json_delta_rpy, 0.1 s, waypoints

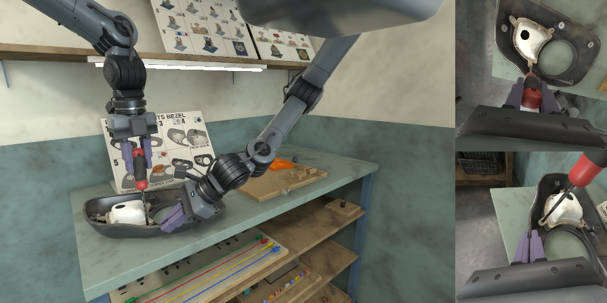R 279 197 896, 44 63 -65, 90 -23 38, 6. L 332 234 1043, 1 -2 -100, 7 -100 2, 32. Base. Camera -224 364 1217, 79 -55 -26, -58 -82 -2

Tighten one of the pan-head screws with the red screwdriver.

{"right": {"position": {"x": 1.2, "y": -0.1, "z": -1.0}, "rotation": {"roll": -0.3, "pitch": -0.4, "yaw": 0.1}, "grip": 0.00}, "left": {"position": {"x": 0.7, "y": -0.7, "z": -6.0}, "rotation": {"roll": 0.1, "pitch": -0.7, "yaw": -26.5}, "grip": 0.00}, "base": {"forward": -0.1, "left": -0.1, "turn_left": 0.0}}
